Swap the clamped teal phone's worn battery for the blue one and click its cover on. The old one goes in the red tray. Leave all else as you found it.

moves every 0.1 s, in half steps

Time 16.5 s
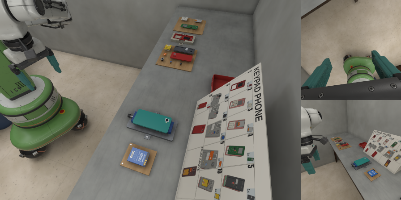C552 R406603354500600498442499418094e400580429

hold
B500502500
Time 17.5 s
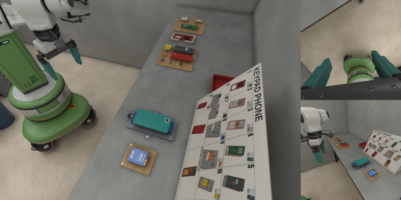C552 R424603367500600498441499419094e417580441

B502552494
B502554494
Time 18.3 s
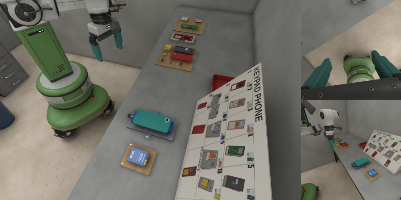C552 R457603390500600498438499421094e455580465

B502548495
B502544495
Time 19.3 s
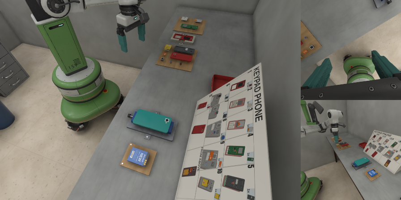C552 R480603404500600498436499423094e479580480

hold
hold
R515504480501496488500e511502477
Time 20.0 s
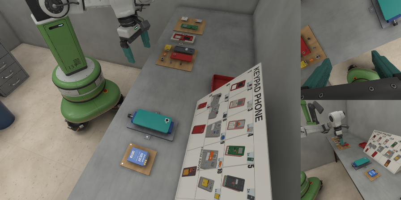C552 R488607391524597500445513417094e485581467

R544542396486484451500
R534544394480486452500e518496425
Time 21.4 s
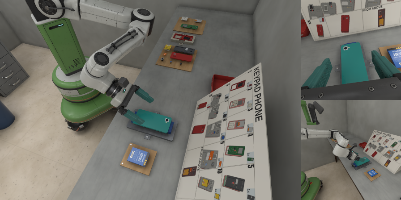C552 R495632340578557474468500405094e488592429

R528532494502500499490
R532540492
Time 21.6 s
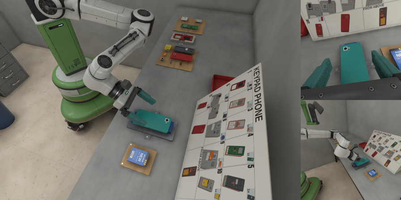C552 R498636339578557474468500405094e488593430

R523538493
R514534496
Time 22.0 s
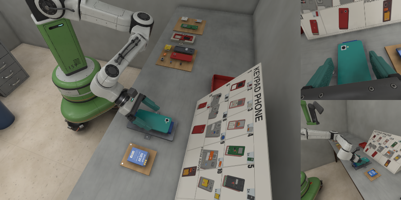C552 R501643338578557474468501405084e487596430

hold
R500500500
R500500500500502500460
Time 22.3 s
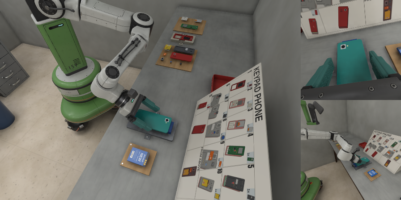C552 R501644338578557474468500405084e487596430

R500500500500500500460
R498498501500500500460
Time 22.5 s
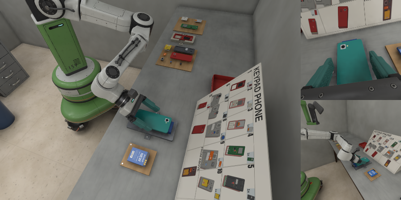C552 R501644338578557474468501405084e487596430

hold
R500500500500500500460
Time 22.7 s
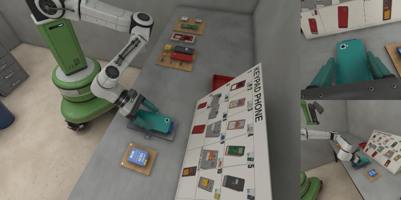C552 R501644338578557474468500405072e487596430

R500500500500500500490
R500500500500500500490
R500500500500500500490
R500498500
R500492500
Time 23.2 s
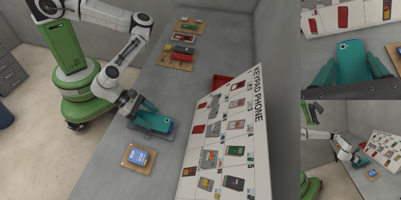C552 R501644338578557474468500405071e487596430

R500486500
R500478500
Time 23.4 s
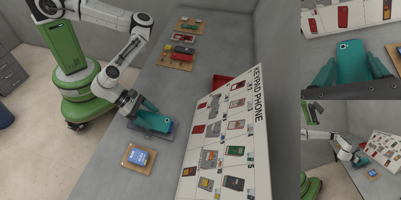C552 R501644338578557474468500405071e487596430

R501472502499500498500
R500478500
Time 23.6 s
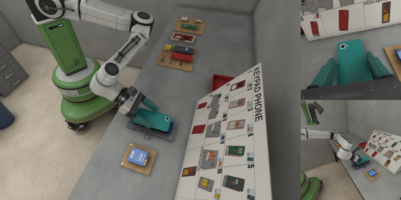C552 R501640338578557473468500405071e487595430

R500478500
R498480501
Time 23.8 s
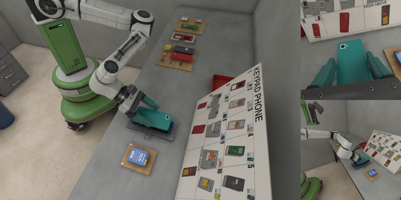C552 R501638338578557473468500405072e488593430

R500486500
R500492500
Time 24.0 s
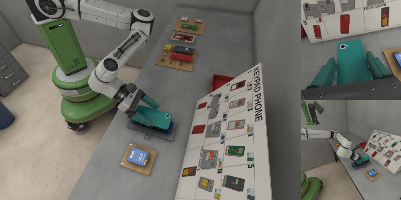C552 R501637338578557474468500405072e488593430

hold
hold
hold
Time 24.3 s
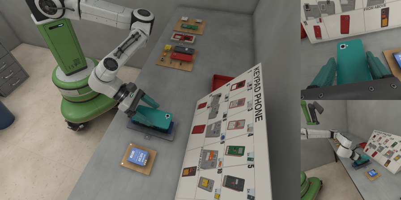C552 R501636338578557474468500405071e488592430

R507502523
R516504548
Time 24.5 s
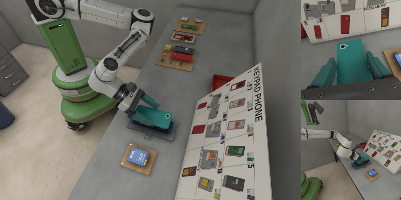C552 R502637340578557474468500405071e488592432

R525504572
R528506584501500502500
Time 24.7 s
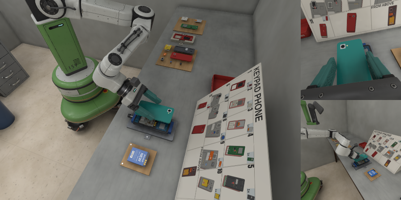C552 R504637347578557473468500405071e488592440

R530508592
R529512590
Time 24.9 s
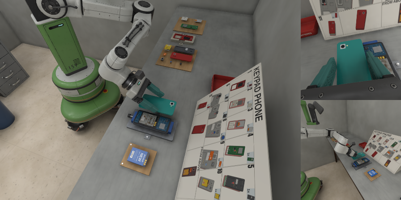C552 R507638356578557474468500405071e487591451

R525530581
R521548563
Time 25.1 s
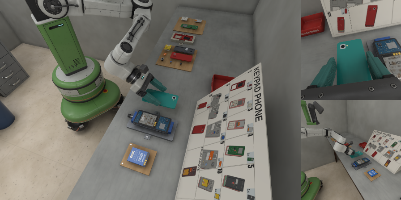C552 R510641365578557474468500405071e485590460

R512552536
R505546515
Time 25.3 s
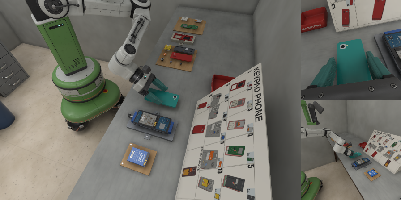C552 R512646370578557474468500405071e483592465

R499536503501500502500
R500524500
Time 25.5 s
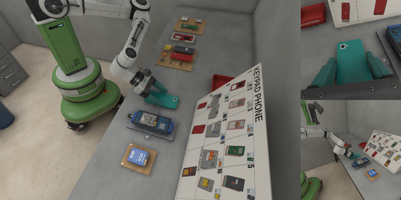C552 R512650370577558474468500405071e483594465

R500512500
hold
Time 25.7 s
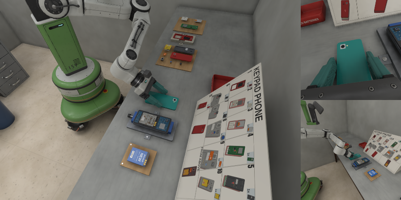C552 R512651370577558474468500405071e483595465

hold
R498504501500500500511
hold
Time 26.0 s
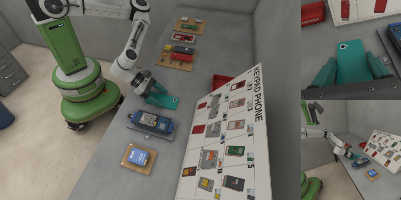C552 R512651370578557474468500405071e483595465

hold
hold
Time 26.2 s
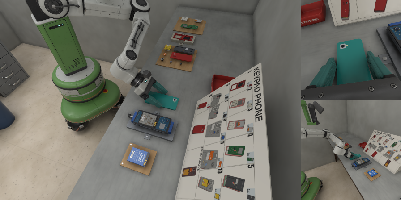C552 R512652370578557474468500405073e483595465

hold
hold
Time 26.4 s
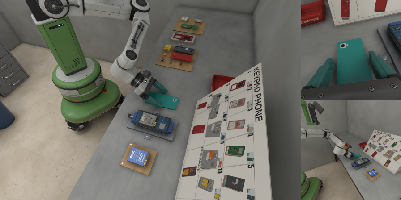C552 R512652370577558474468500405082e482595465

R501486497
R501462497
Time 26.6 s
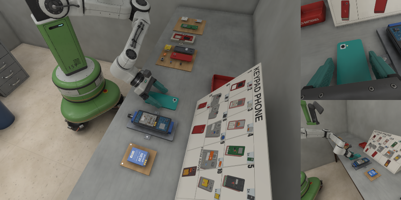C552 R512650370577558474468500405082e483595465

R492440484501500502496
R481434460502500504500
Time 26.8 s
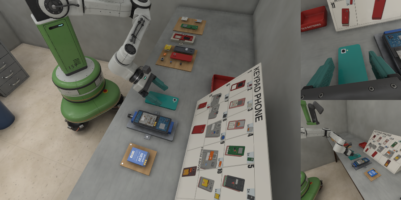C552 R511643368577558474467500405082e484591464

R470448430501500506490
R461474412502500508500
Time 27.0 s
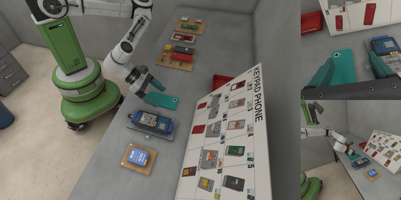C552 R507639360575560474468500405075e486589457

R458496405502500510486
R459502407504500509500
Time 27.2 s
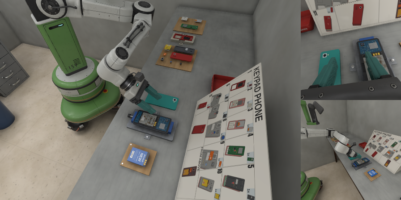C552 R503639350573563475468500405066e488590445

R465504421503500507500e499516408
R474512444503500505500e495518438
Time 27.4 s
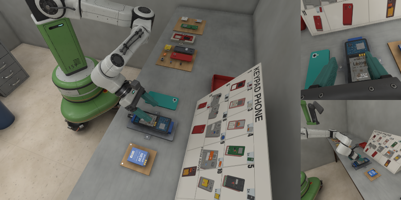C552 R499639342571566476468500405066e488592435

R486522469
R493528486
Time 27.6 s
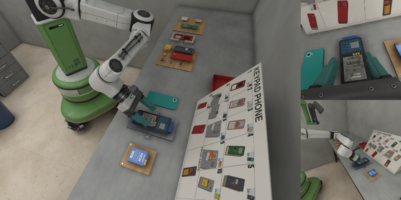C552 R498642339571566476468501405066e488594431

R498524496498500501497
R498512501498500501497
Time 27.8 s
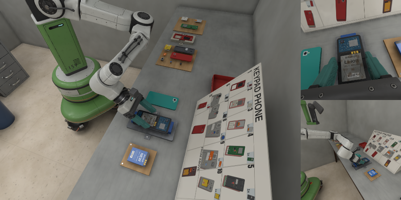C552 R498644339571566476468500405066e487595430

hold
hold
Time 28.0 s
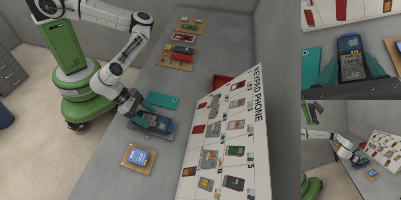C552 R498645339571566476468500405063e487596431

R500498500500500500460
R500498500500500500460
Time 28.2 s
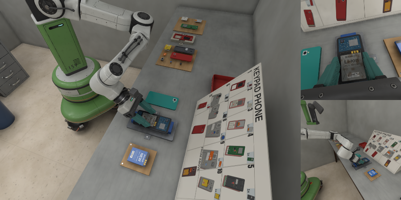C552 R498644339571566476468500405052e487596431

R500498500500500500460
R500500500500500500490
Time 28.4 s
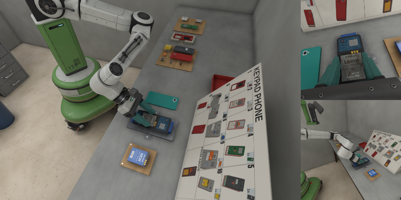C552 R498644339571566476468500405051e487596431

R500494500500500500490
R500488500500500500490
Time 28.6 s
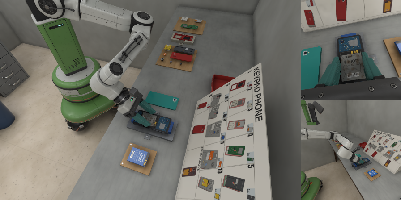C552 R498644339571566476468500405051e487596431

R500476500
R500466500
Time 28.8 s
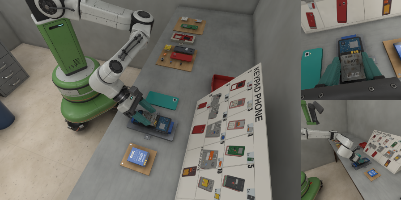C552 R498641339571566476468500405051e487594431

R498468501
R500482500
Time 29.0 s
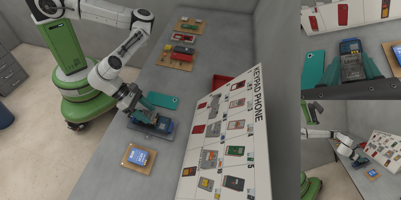C552 R498638339571566476468500405051e488593431

hold
hold
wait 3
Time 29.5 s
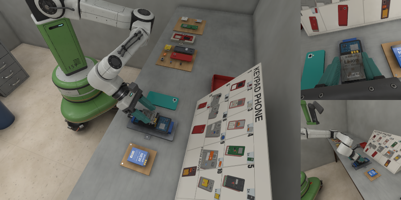C552 R498638339571566476468500405051e488592430

R515494528
R536490558
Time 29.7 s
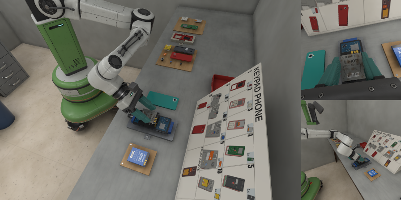C552 R499638341571566476468500405051e488592433

R552486582
R558486590
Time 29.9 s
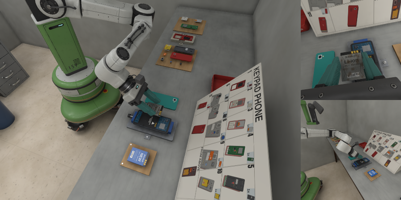C552 R505636349571566476468500405051e488590443

R562486595
R567486592501500502500
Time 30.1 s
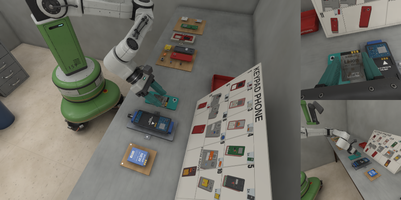C552 R509635357571566476468500405051e487588455

R572488588
R578490583
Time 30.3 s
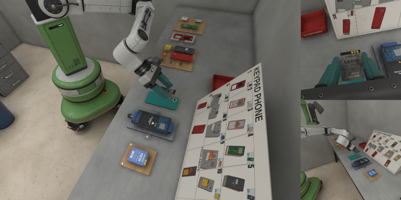C552 R519634368570567476468500405051e485585465

R586492575
R590494566501500502500
